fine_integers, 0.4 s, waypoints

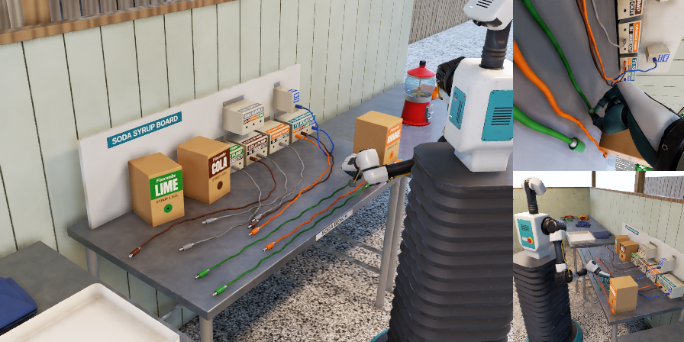R 220 -475 20, -46 -48 -74, 70 -72 3, 0, tips 14 38 122, 16 58 123, 6 43 71, -10 40 63, -21 39 57. Base. Camera 793 1542 1053, -7 -89 -44, -100 8 1
21968,-47464,2005,24955,9942,-9349,0,1405,3837,12208,1615,5751,12333,639,4340,7109,-952,4032,6303,-2095,3914,5696,0,0,0

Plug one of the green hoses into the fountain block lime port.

21896,-47475,1046,25004,9973,-9368,1090,1522,2818,12460,1448,6396,12552,640,4338,7403,-953,4026,6588,-2128,3906,5975,4,5,0
